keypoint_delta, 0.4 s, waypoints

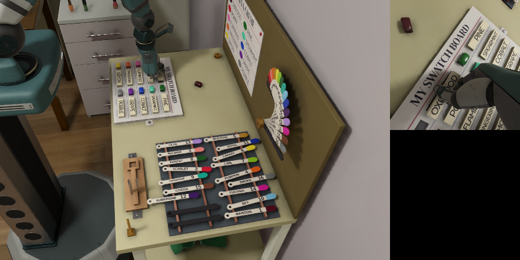R -141 804 1013, -2 80 60, 3 60 -80, 0, tips 51 49 116, 21 47 120, 5 40 64. Base. Camera 1633, 1 75 67, 100 -2 0

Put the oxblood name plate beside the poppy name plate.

R498508499502500500502500500t493503501i500500500 B500500500
